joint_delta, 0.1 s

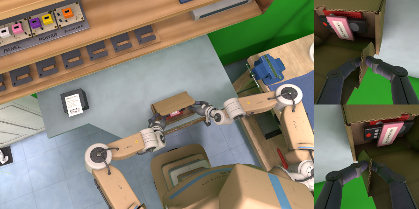R joints 79 25 -103 112 -48 -49 70, 446 -84 1003, 59 29 -76, -9 95 30, 0, tips 0 -5 145, 0 8 146. L joints 87 24 -112 116 -46 -49 81, 441 103 1005, 61 -25 -75, 2 95 -30, 0, tips 0 5 144, 0 -8 146. Torso joints 633. Base. Camera 239 185 2087, 23 -9 -97, -32 -95 1

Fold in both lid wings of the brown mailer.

R462545453518678473324500t500520489i500468479 L459537447510677452323500t500481490i500530481 B500500500
